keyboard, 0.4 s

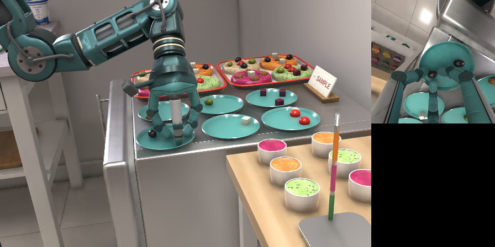R -45 363 773, 0 100 0, -9 0 100, 24, tips 0 -20 152, 18 10 152, -18 10 152. Base. Camera 1235, -3 41 91, 100 8 0

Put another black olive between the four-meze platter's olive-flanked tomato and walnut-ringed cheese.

> x8 thumb 0 4 0 index -3 -2 0 middle 3 -1 0
